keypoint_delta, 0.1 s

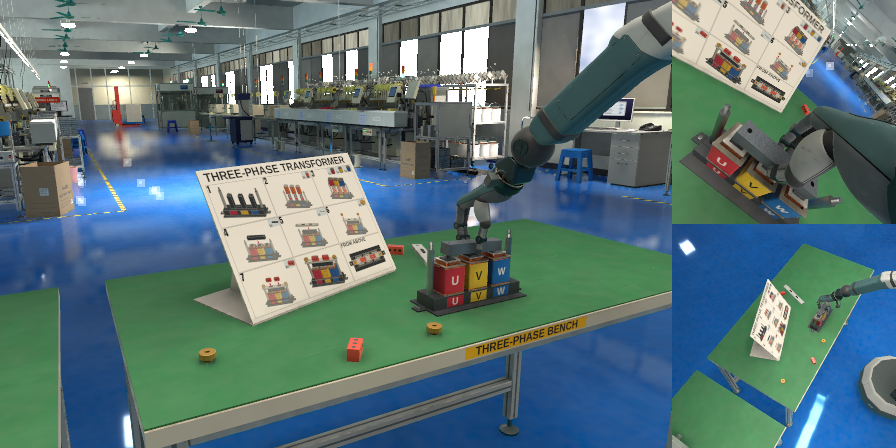R 271 294 1075, -8 100 -3, -49 -1 87, 20, tips 14 25 125, 20 60 126, 3 61 125. Base. Camera 416, 0 23 97, 100 1 0

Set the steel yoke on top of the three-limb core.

R500491500493500512507500486t501526492i500485494m501489495 B500500500
